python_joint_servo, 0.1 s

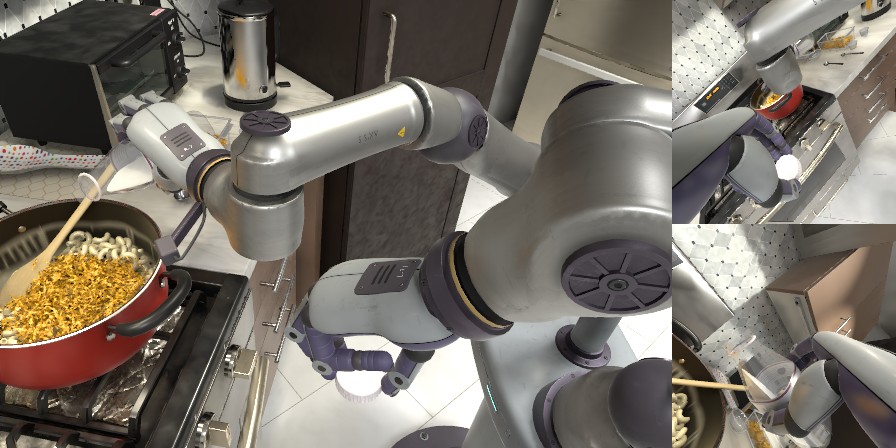R joints -42 61 39 77 -89 -106, 660 -28 227, 45 -65 -61, 55 -34 76, 56, tips 18 12 137, 26 85 138, 6 85 138, -15 84 134. L joints -15 -9 105 -13 53 -11, 392 273 217, 0 0 -100, -91 42 0, 34, tips 16 -24 137, 24 -73 138, 6 -75 138, -11 -28 72. Camera 432 522 579, -3 -77 -64, -100 0 6
right.servo_j([-0.739, 1.070, 0.673, 1.345, -1.561, -1.845])
right.gripper.move(0.056)
right.move_thumb(0.018, 0.012, 0.137)
right.move_index(0.026, 0.085, 0.138)
right.move_middle(0.006, 0.085, 0.138)
right.move_ring(-0.015, 0.084, 0.134)
left.servo_j([-0.259, -0.149, 1.834, -0.221, 0.919, -0.194])
left.gripper.move(0.034)
left.move_thumb(0.016, -0.024, 0.137)
left.move_index(0.024, -0.073, 0.138)
left.move_middle(0.006, -0.075, 0.138)
left.move_ring(-0.011, -0.028, 0.072)

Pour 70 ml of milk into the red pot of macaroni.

right.servo_j([-0.742, 1.085, 0.634, 1.329, -1.559, -1.925])
right.gripper.move(0.042)
right.move_thumb(0.019, 0.046, 0.131)
right.move_index(0.024, 0.065, 0.135)
right.move_middle(0.005, 0.075, 0.136)
right.move_ring(-0.015, 0.080, 0.133)
left.gripper.move(0.020)
left.move_thumb(0.018, -0.038, 0.134)
left.move_index(0.023, -0.066, 0.136)
left.move_middle(0.005, -0.068, 0.135)
left.move_ring(-0.011, -0.028, 0.071)
